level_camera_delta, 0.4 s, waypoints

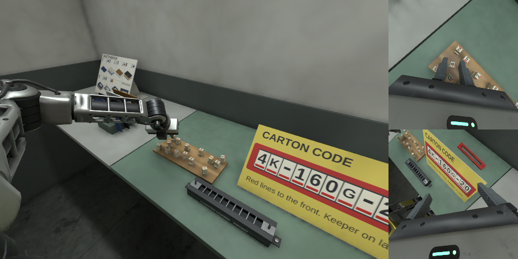R 451 161 129, -23 79 57, 93 0 37, 110. L -111 395 549, 2 82 57, 100 0 -4, 27. Base. Head 29 34. Camera 475, 0 55 83, 100 0 0

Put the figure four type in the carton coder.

R500500500500500500500 L503535501500499500499 B500500500
